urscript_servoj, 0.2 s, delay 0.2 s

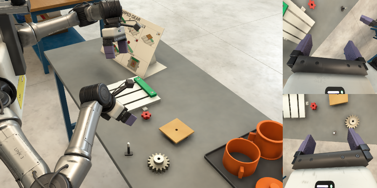R joints 67 64 -59 136 -113 74 43, 452 -223 237, 54 31 -78, 46 -89 -4, 94. L joints 92 26 -67 104 99 -91 -138, 480 25 345, 5 -37 -93, -62 -74 26, 94. Torso joints 339. Base. Camera 329 -1018 936, 19 77 -61, 97 -23 0
servoj([1.1774, 1.1250, -1.0244, 2.3773, -1.9745, 1.2891, 0.7489]) # right
rq_move(0) # right
servoj([1.6130, 0.4610, -1.1644, 1.8144, 1.7352, -1.5953, -2.4044]) # left
rq_move(0) # left
set_torso([0.339])
set_base([0.000, 0.000, 0.0000])

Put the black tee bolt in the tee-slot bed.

servoj([1.3865, 1.0837, -1.3685, 2.3482, -2.0836, 1.2151, 0.9387]) # right
